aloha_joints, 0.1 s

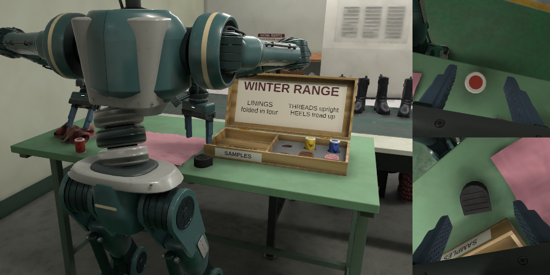R joints 85 27 -107 129 -106 79 -54, 283 -67 100, 1 0 -100, 37 93 0, 82. L joints 95 80 -121 113 -80 96 -148, 235 391 106, -59 0 -81, 0 100 0, 63. Torso joints 429. Base. Camera -825 -531 493, 88 35 -31, 37 -93 0
[1.662, 1.392, -2.112, 1.970, -1.396, 1.680, -2.586, 0.58, 1.486, 0.476, -1.862, 2.253, -1.852, 1.374, -0.941, 0.75, 0.429, 0.000, 0.000, 0.000]

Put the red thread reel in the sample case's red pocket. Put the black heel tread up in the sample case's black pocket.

[1.650, 1.387, -2.116, 1.966, -1.402, 1.666, -2.587, 0.58, 1.479, 0.482, -1.869, 2.249, -1.864, 1.368, -0.948, 0.75, 0.429, 0.000, 0.000, 0.000]
